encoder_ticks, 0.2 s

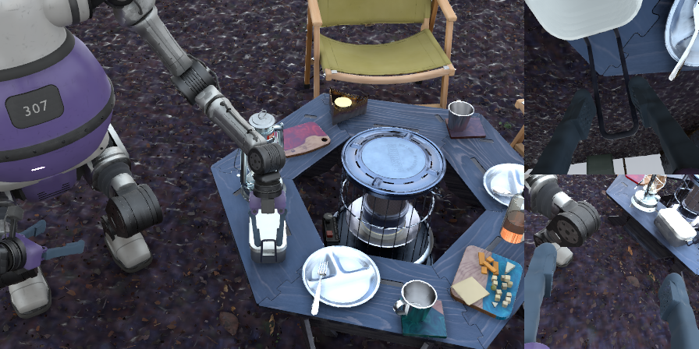R joints 20 23 -36 88 93 -88 94, 362 -57 279, -42 78 -46, 88 47 -2, 100. L joints 6 26 -1 77 42 -64 141, 493 397 130, 36 -21 -91, 50 87 0, 35. Torso joints 12. Camera 1378 -132 1280, -64 37 -67, 51 86 -1
2280,2314,1639,3050,3103,1046,3122,100,2120,2345,2034,2921,2521,1320,3650,35,12

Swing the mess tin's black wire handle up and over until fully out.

2280,2314,1639,3050,3103,1046,3122,100,2157,2315,2029,2848,2536,1377,3605,35,12
